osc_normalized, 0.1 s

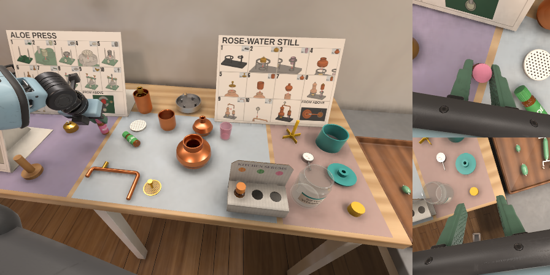R 486 -327 1095, 41 4 -91, 9 -100 -1, 43. L 575 537 862, 47 14 -87, 28 -96 -1, 24. Base. Head 18 46. Camera 186 25 1322, 66 21 -72, 31 -95 0

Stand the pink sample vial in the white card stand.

[0.000, 0.000, 0.000, 0.000, 0.000, 0.000, 0.22, 0.000, 0.000, 0.142, 0.000, 0.000, 0.000, 1.00, 0.000, 0.000, 0.000, 0.000, 0.000]
